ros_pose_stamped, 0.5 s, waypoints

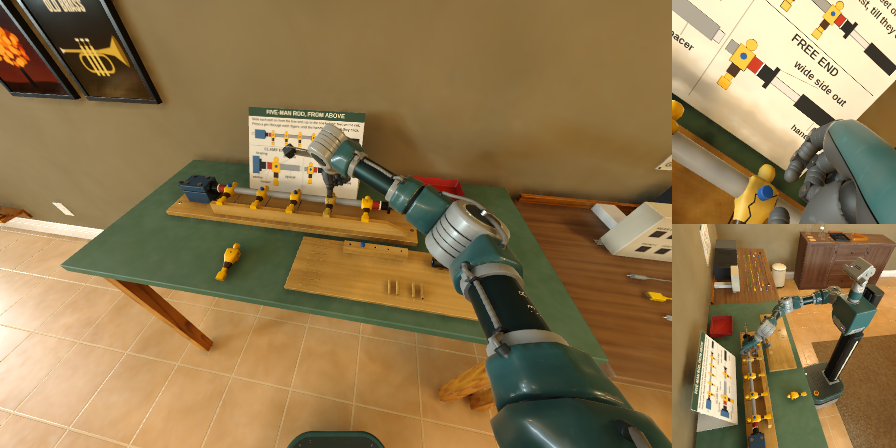R 716 4 107, -1 0 -100, 98 -18 -1, 12, tips 17 28 106, 18 66 108, 6 43 74, -10 41 66, -22 39 59. Base. Head 0 44. Camera 145 -9 528, 71 0 -70, 0 -100 -1
pose: {position: {x: 0.7164, y: 0.0042, z: 0.1071}, orientation: {x: -0.768, y: -0.641, z: 0.005, w: 0.005}}
gripper: {position: 0.0122}
thumb: {thumb_x: 0.0173, thumb_y: 0.0277, thumb_z: 0.1064}
index: {index_x: 0.0175, index_y: 0.0664, index_z: 0.1077}
middle: {middle_x: 0.0065, middle_y: 0.0434, middle_z: 0.0738}
ring: {ring_x: -0.0099, ring_y: 0.0407, ring_z: 0.0663}
little: {little_x: -0.0216, little_y: 0.0395, little_z: 0.0592}
base: {forward: 0.0000, left: 0.0000, turn_left: 0.000}
head: {pan: -0.002, tilt: 0.768}

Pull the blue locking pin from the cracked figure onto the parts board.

pose: {position: {x: 0.7224, y: 0.0082, z: 0.0751}, orientation: {x: -0.768, y: -0.640, z: 0.000, w: -0.001}}
gripper: {position: 0.0117}
thumb: {thumb_x: 0.0171, thumb_y: 0.0283, thumb_z: 0.1062}
index: {index_x: 0.0182, index_y: 0.0662, index_z: 0.1076}
middle: {middle_x: 0.0065, middle_y: 0.0437, middle_z: 0.0735}
ring: {ring_x: -0.0099, ring_y: 0.0407, ring_z: 0.0665}
little: {little_x: -0.0213, little_y: 0.0394, little_z: 0.0589}
base: {forward: -0.0001, left: -0.0002, turn_left: -0.001}
